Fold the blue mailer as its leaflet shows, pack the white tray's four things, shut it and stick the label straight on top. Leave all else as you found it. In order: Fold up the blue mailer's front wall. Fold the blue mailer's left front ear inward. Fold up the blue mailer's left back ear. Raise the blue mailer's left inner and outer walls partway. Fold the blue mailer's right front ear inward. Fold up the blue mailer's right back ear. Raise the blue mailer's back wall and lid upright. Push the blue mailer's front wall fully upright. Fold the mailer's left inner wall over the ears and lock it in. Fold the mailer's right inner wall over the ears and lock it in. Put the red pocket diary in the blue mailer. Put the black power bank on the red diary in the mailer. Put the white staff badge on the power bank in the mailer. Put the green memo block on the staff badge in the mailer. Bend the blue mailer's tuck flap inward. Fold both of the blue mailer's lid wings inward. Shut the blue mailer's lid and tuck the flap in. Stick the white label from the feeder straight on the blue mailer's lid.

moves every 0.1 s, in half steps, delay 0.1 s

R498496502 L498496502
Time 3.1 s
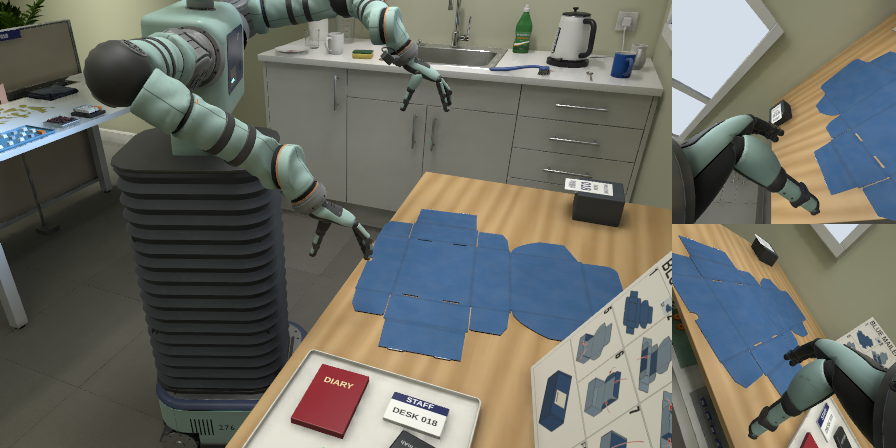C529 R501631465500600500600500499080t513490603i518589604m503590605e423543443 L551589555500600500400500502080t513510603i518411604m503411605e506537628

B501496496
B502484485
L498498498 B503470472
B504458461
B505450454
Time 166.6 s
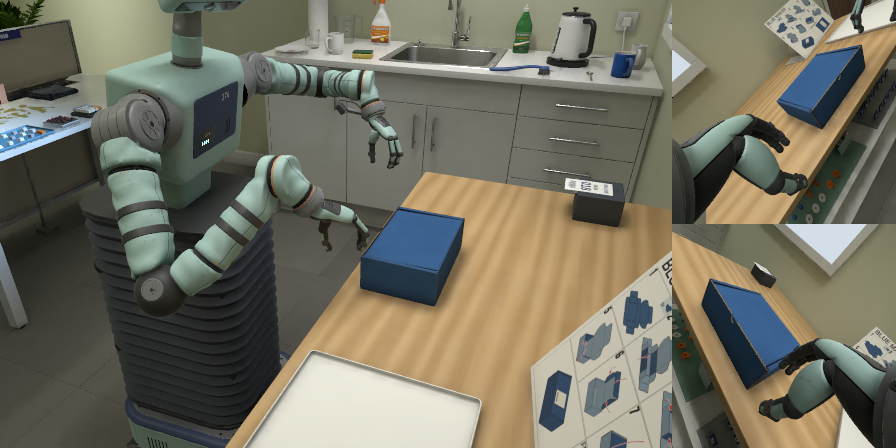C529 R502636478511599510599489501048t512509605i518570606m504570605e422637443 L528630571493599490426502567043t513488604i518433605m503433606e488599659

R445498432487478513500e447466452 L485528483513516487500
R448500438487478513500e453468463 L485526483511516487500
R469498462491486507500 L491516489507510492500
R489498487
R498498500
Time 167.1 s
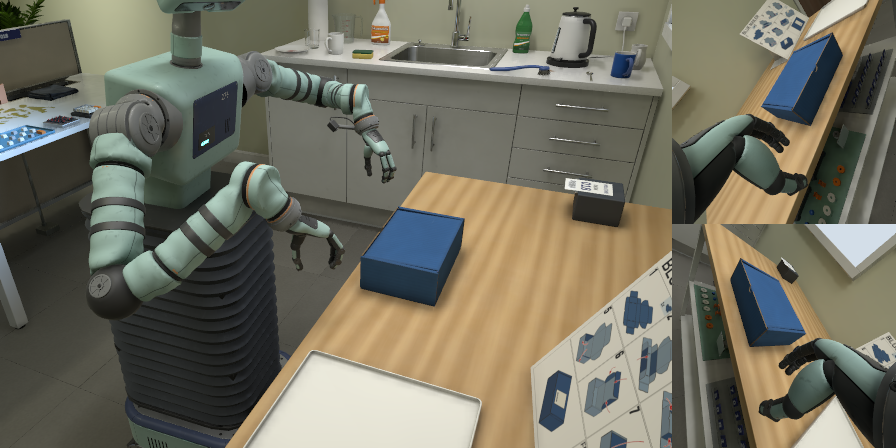C529 R490636463502600501598498519048t512509605i518570606m504570605e409629432 L526636567502600499434502575043t513488604i518433605m503433606e489605656

hold
hold
hold
hold
L500498502
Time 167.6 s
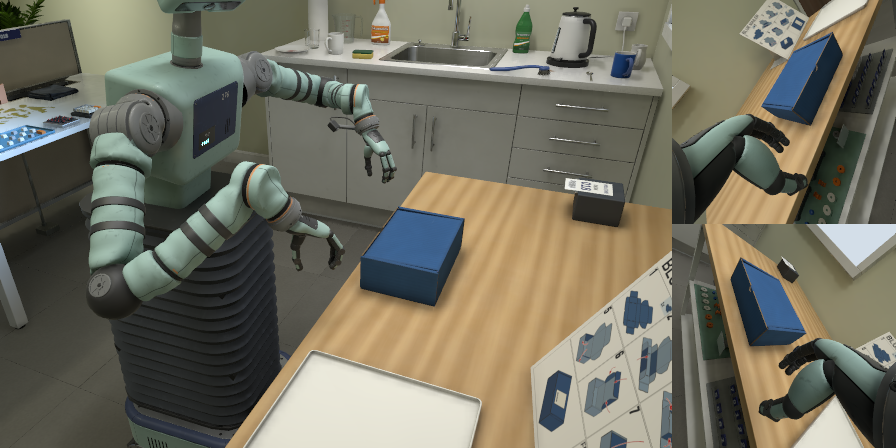C529 R490636464502600501598498519048t512509605i518570606m504570605e408629431 L526636567501600499434502575043t513488604i518433605m503433606e489605656

hold
L498496502
hold
hold
B497502496
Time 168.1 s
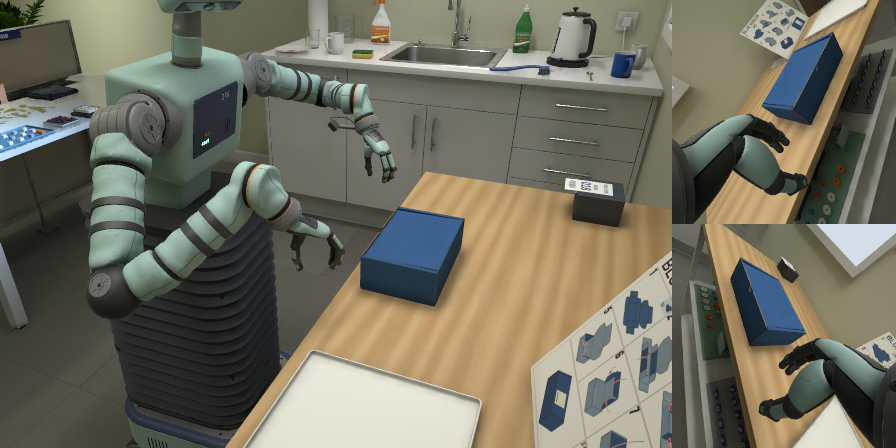C529 R490636464502600501598498519048t512509605i518570606m504570605e408629431 L526636568501600499434502575043t513488604i518433605m503433606e489605656

B489509484
B479519467
B470528452
B463534441
B460537436
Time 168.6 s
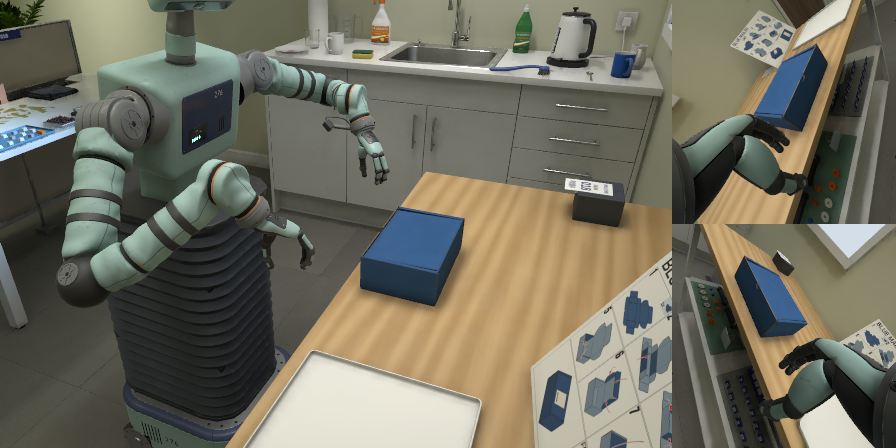C529 R473637466502600501600498507048t512509605i518570606m504570605e392629442 L520636565501600499444502582043t513488604i518433605m503433606e493605658

B460538436
B463534442
B470528452
B479519466
B490509483
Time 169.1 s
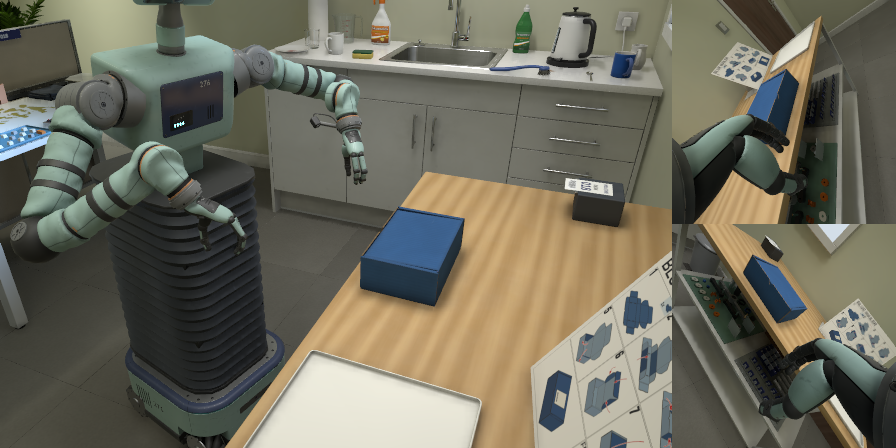C529 R441636480502600500599498485048t512509605i518570606m504570605e353629476 L509636566501600498463502593043t513488604i518433605m503433606e504605660

hold
hold
hold
hold
hold
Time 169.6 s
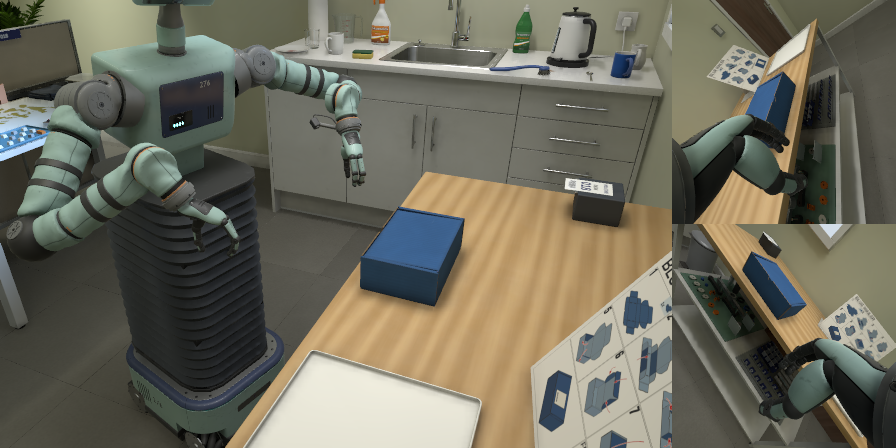C529 R440637479502600500599498484048t512509605i518570606m504570605e352629477 L509637564501600499464502593043t513488604i518433605m503433606e505605660

hold
hold
hold
L500498500
L516498501498492498500
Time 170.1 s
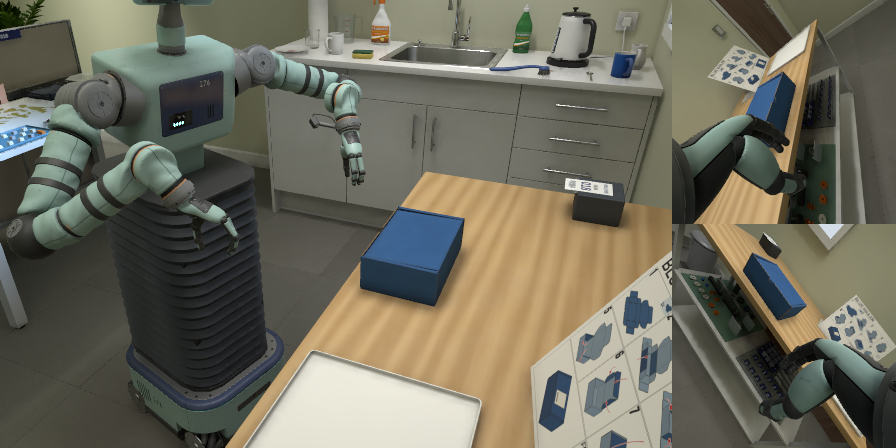C529 R440636479502600500599498484048t512509605i518570606m504570605e352629477 L509636565501600498464502593043t513488604i518433605m503433606e505605661

L550502500492474495500e502492502
L594504501487456491500e506480504
L636502510479444484500e503476508
L665498524474436476500e503470510
L681488543470438468500e505464508
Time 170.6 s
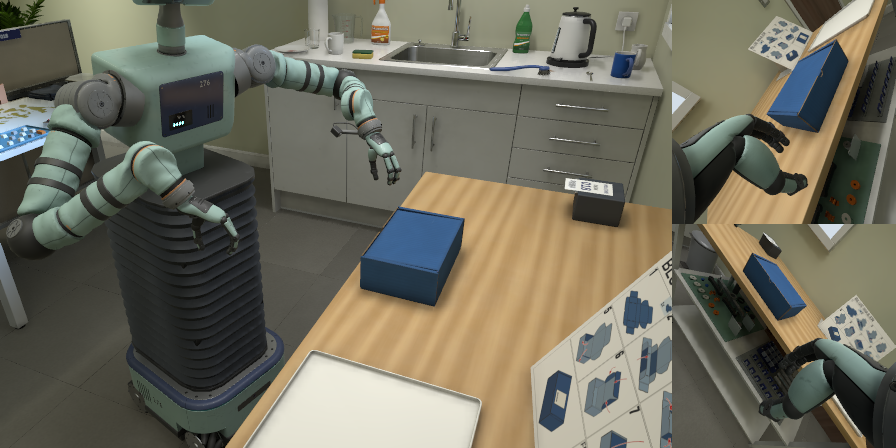C529 R440636479502600500599498484048t512509605i518570606m504570605e352629477 L539638567515598487430520569043t513488604i518433605m503433606e505599663

L682474561467446462500e503464512
L667464574469458460500e501466514
L641460578477470460500e499470512
L611462576484482465500e499474508
L580468564490490473500e497480508
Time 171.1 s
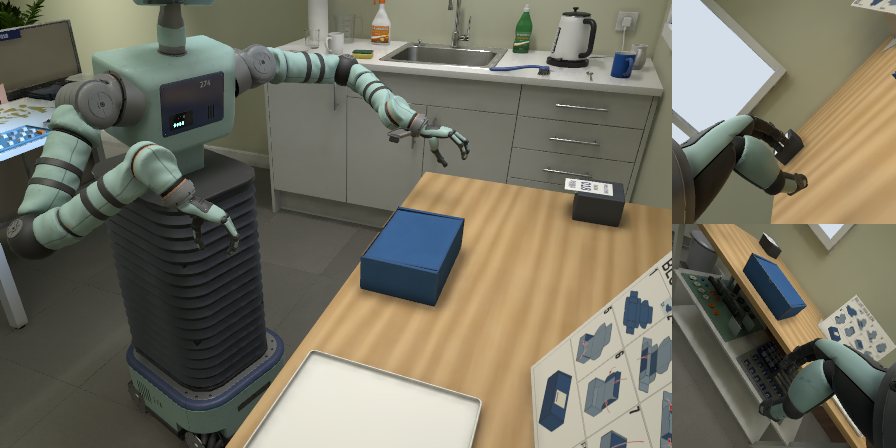C529 R440636480502600500599498484048t512509605i518570606m504570605e352629477 L583629585552582475425558533043t513488604i518433605m503433606e506589666

L549478546495494484500e498488506
L522486524499498492500e502496498
L507492509
hold
hold
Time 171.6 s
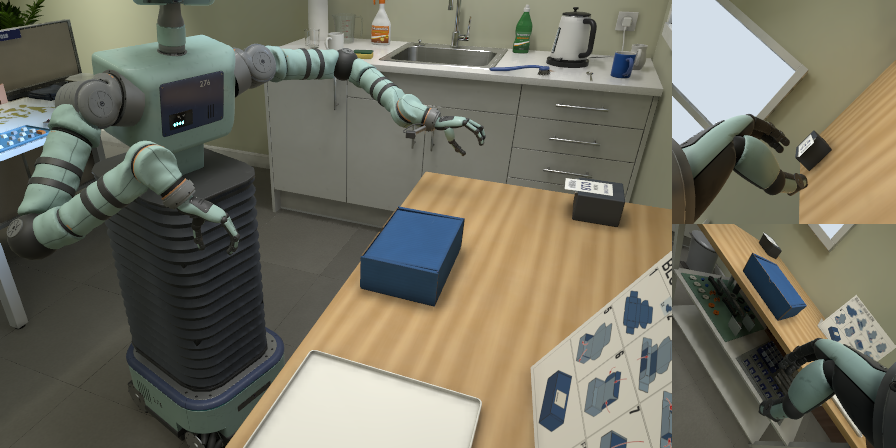C529 R440636480502600500599498484048t512509605i518570606m504570605e352629477 L590626591559577475429564530043t513488604i518433605m503433606e505587667

hold
hold
B502501500
B510505500
B521511499
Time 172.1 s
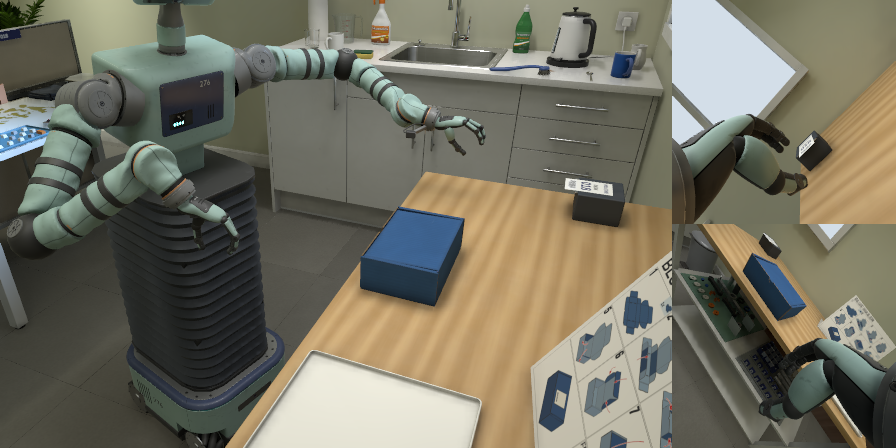C529 R440636480502600500599498484048t512509605i518570606m504570605e353629477 L591626591559577475430564530043t513488604i518433605m503433606e506587667

B533517499
B543522499
B550526499
B552527498
B552527498
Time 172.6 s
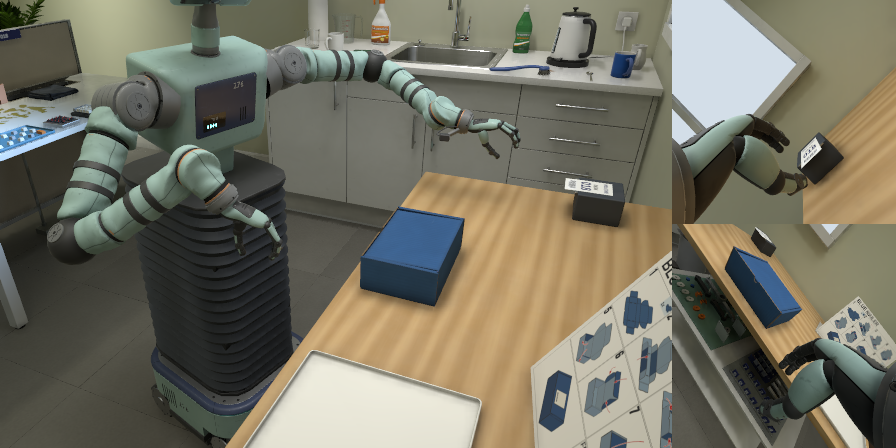C529 R465637474502600500599498484048t512509605i518570606m504570605e374629473 L615627585559577475429564531043t513488604i518433605m503433606e527588662

B548525499
B541521499
B532516499
B521511499
hold
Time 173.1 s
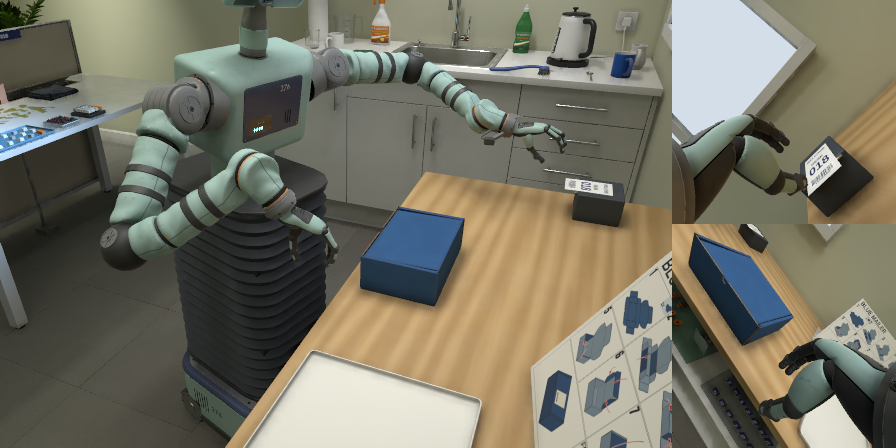C529 R490637468501600500599499483048t512509605i518570606m504570605e401629467 L642627579558577474429564531043t513488604i518433605m503433606e556587656

hold
hold
hold
L504504498
hold
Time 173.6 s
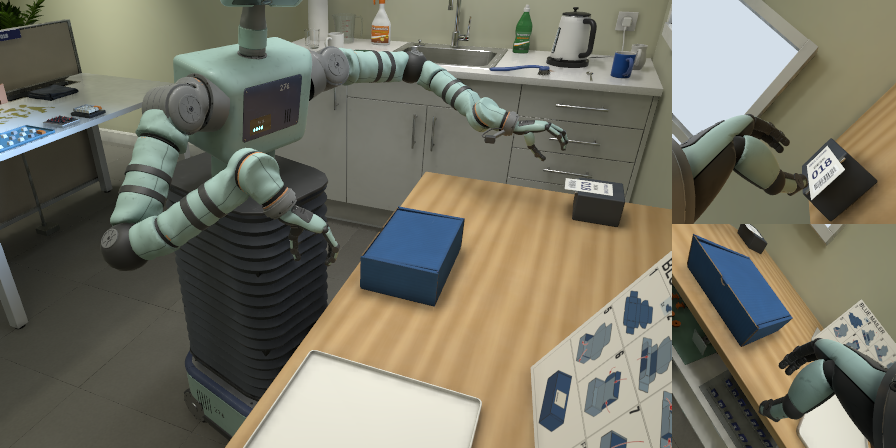C529 R489636469502600500599498483048t512509605i518570606m504570605e402629467 L641626579559577474430564531043t513488604i518433605m503433606e557587655

hold
hold
R494496502
hold
L500500500498500498500
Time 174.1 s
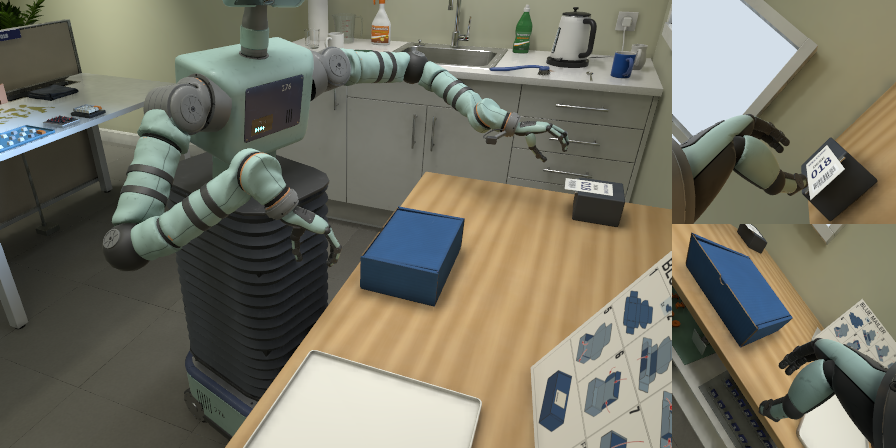C529 R489636469502600500599498483048t512509605i518570606m504570605e402629467 L641626579559577474430564531043t513488604i518433605m503433606e557587655

L504520498495500488500
L506540498490498475500
L506548500486498469500
L508550501486498469500e474608474
L510552501488498469500e475598460
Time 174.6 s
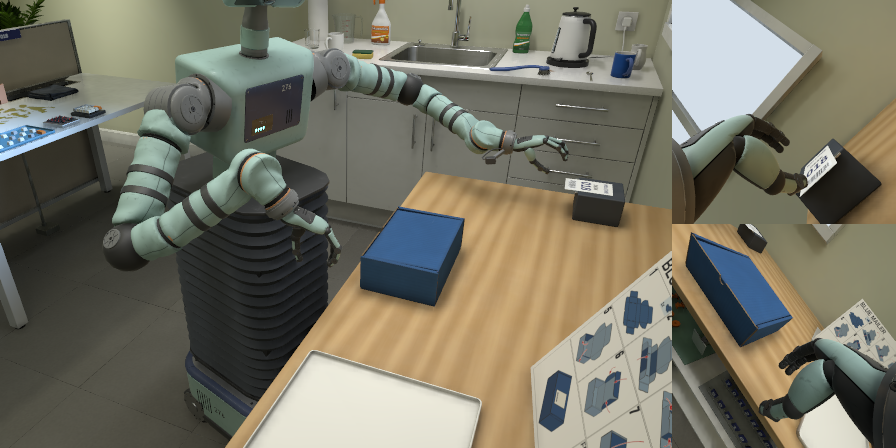C529 R490636469502600500599498483048t512509605i518570606m504570605e402629467 L643635578571563469442578525043t513488604i518433605m503433606e554603654

L514548495488498471500
L519534489493498481500
L525518486497500492500
L529506486498500496500
L527502488
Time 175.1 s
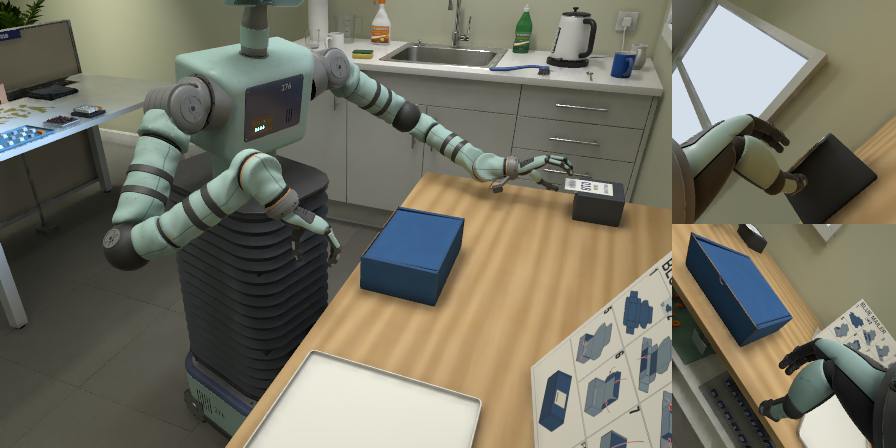C529 R490636469502600500599498483048t512509605i518570606m504570605e402629467 L650645576581547466456588518043t513488604i518433605m503433606e551620642

L514498495
hold
hold
hold
L498496500
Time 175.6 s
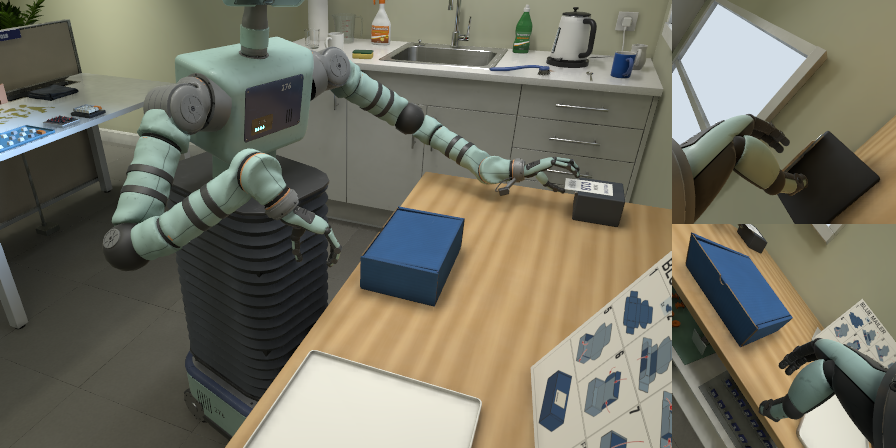C529 R489636469502600500599498483048t512509605i518570606m504570605e402629467 L653645575582547466457588518043t513488604i518433605m503433606e553620637

Lt500494500i500505500m500506500
hold
Li500505500m500506500
Lt500496500i500505500m500506500
Lt500496500i500505500m500506500
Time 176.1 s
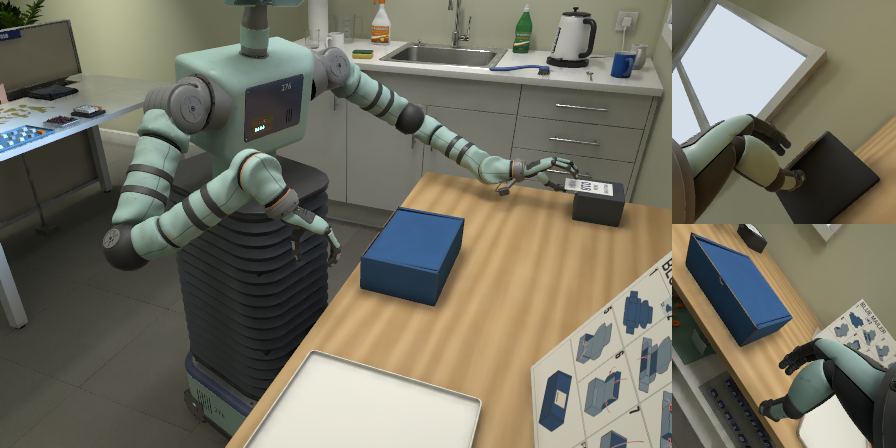C529 R489636469502600500599498483048t512509605i518570606m504570605e402629467 L653645575582547466457588518030t513483604i518439605m503440606e553620637

Lt500496500i500505500m500506500
Lt500496500i500505500m500506500
Lt500496500i500505500m500506500
Lt500496500i500505500m500506500
Lt500496500i500505500m500506500
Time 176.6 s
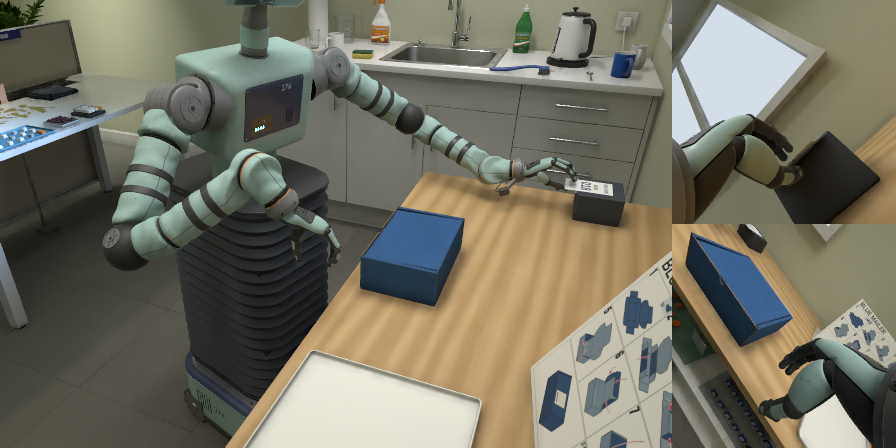C529 R489636469502600500599498483048t512509605i518570606m504570605e402629467 L653645575582547466457588518016t513477605i518447605m503450606e553620637

Lt500496500i500505500m500506499
Lt500495500i500505500m500506499
Lt500495500i500506500m500505500
Lt500495500i500506500m500503500
Lt500495500i500506500m500501500
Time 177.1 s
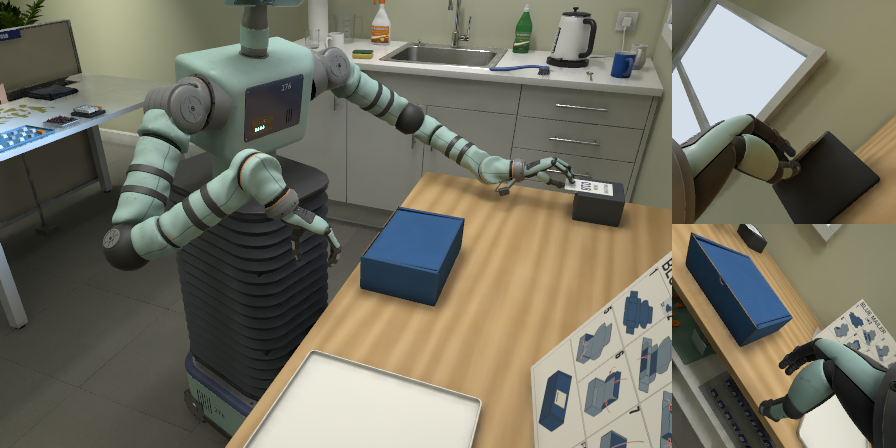C529 R489636469502600500599498483048t512509605i518570606m504570605e402629467 L653645575582547466457588518003t513471605i518454606m503457606e553620637

Lt500497499i500502499m500502499
Lt500494498i500503498m500503498
Lt501493497i500503498m500505498
Lt501492497i500502498
Li500501498m501504498
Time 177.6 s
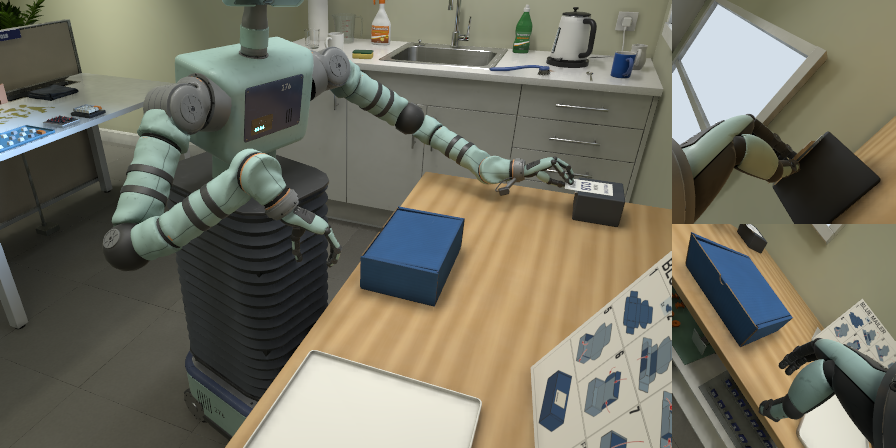C529 R489636468502600500599498483048t512509605i518570606m504570605e402629467 L653645575582547466457588518000t513470604i518459605m503458606e553620637

hold
hold
Lt500494498
L496490502
L492476503
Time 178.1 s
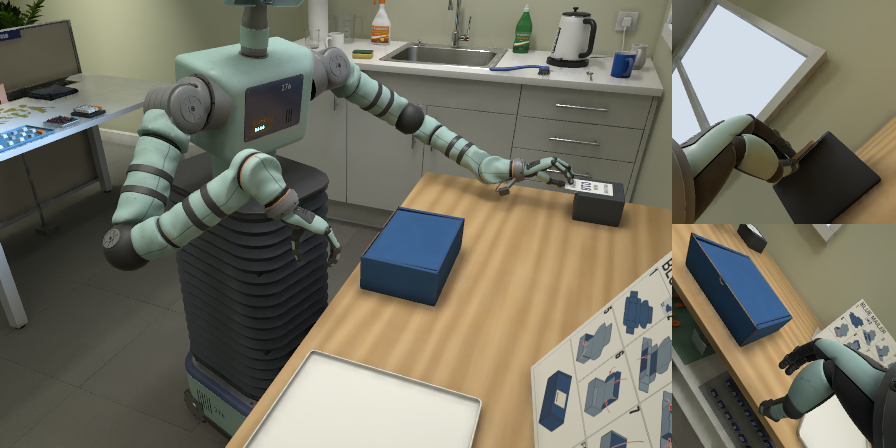C529 R490636468502600500599498483048t512509605i518570606m504570605e402629467 L653644575582547466457588518000t513468604i518457604m504457605e553620637

L488460505
L481446509
L479436507t500496499
L479430507
L481430509e503462536
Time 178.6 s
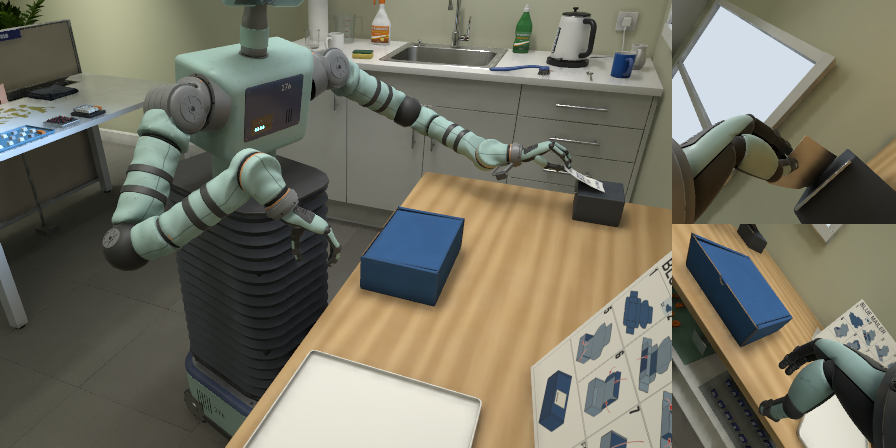C529 R489636469502600500599498483048t512509605i518570606m504570605e402629467 L649630576582547466456588518000t513467604i518457604m504459605e552615647

L481430509e506456534
L484444505
L490472501
L496492500
hold
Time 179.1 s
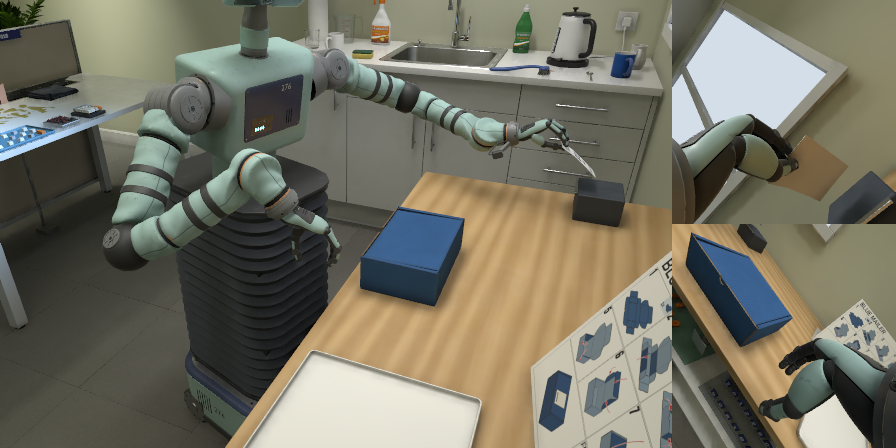C529 R489636469502600500599498483048t512509605i518570606m504570605e402629467 L646620577582547466457588518000t513467604i518457604m504459605e552609652

hold
hold
hold
B493497500
B481491500
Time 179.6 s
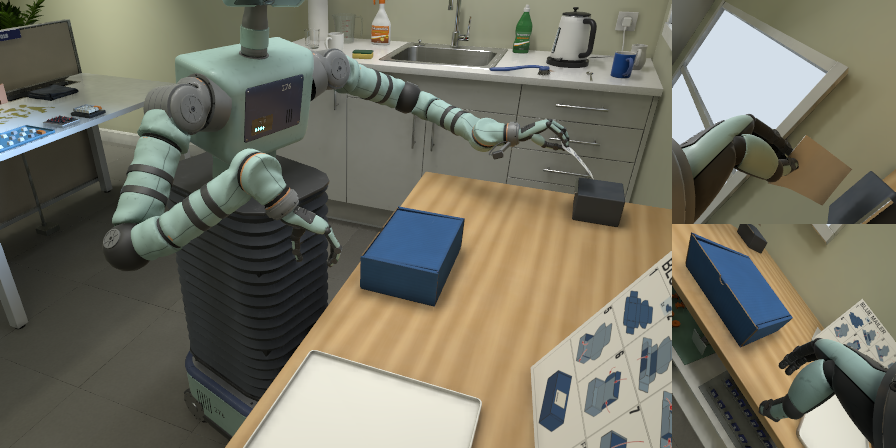C529 R489637469501600500599499483048t512509605i518570606m504570605e401629468 L646621577581547466456588518000t513467604i518457604m504459605e551609652

B469485500
B459480501
B451476501
B447474500
B448474500
